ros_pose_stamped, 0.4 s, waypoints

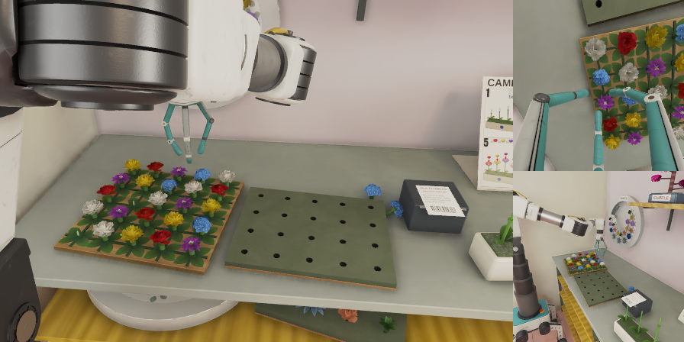R 658 -80 95, 0 0 -100, -67 74 0, 48, tips 0 -30 199, 26 15 199, -26 15 200. Base. Camera -250 -329 604, 85 7 -52, 9 -100 1
pose: {position: {x: 0.6579, y: -0.0802, z: 0.0951}, orientation: {x: -0.359, y: 0.933, z: 0.001, w: 0.001}}
gripper: {position: 0.0477}
thumb: {thumb_x: 0.0000, thumb_y: -0.0299, thumb_z: 0.1994}
index: {index_x: 0.0264, index_y: 0.0153, index_z: 0.1992}
middle: {middle_x: -0.0264, middle_y: 0.0149, middle_z: 0.1998}
base: {forward: 0.0000, left: 0.0000, turn_left: 0.000}

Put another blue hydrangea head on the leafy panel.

pose: {position: {x: 0.6501, y: -0.2385, z: 0.0948}, orientation: {x: -0.278, y: 0.961, z: 0.001, w: 0.000}}
gripper: {position: 0.0475}
thumb: {thumb_x: 0.0000, thumb_y: -0.0300, thumb_z: 0.1994}
index: {index_x: 0.0268, index_y: 0.0157, index_z: 0.1998}
middle: {middle_x: -0.0263, middle_y: 0.0147, middle_z: 0.1998}
base: {forward: -0.0001, left: 0.0001, turn_left: 0.000}
